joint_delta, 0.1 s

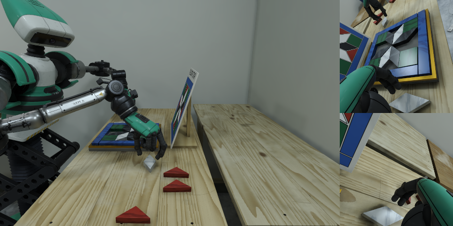R joints 64 62 -46 110 46 -80 54, 584 -300 844, -1 0 -100, 96 -27 -1, 48, tips 15 15 124, 24 78 125, 7 78 125, -10 40 66, -21 39 60. L joints 97 69 -88 133 82 -52 5, 418 105 844, 0 1 -100, -50 87 1, 43, tips 15 -18 124, 24 -76 125, 6 -76 126, -10 -40 66, -22 -39 60. Torso joints 155. Base. Camera 652 -926 1155, -1 96 -27, 100 1 0

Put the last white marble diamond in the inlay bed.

R500498499499497497505501t500500500i500500500m500500500r500500500l500500500 L500500500500500500500501t500500500r500500500l500500500 B500500500
